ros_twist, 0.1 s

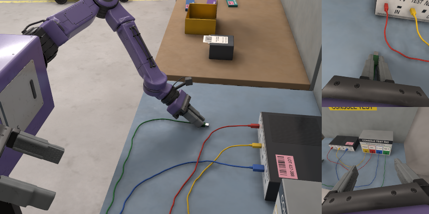R 369 -348 1261, 85 17 -50, 26 -96 11, 94. L 576 314 878, 76 -11 -64, -14 -99 0, 14. Base. Camera 590 -698 1647, -12 81 -57, 99 14 -1

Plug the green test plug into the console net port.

right_twist: {linear: {x: 0.000, y: 0.000, z: 0.000}, angular: {x: 0.00, y: 0.00, z: 0.00}}
right_gripper: {position: 0.094}
left_twist: {linear: {x: 0.000, y: -0.007, z: 0.140}, angular: {x: 0.00, y: 0.00, z: 0.00}}
left_gripper: {position: 0.000}
cmd_vel: {linear: {x: 0.000, y: 0.000}, angular: {z: 0.00}}
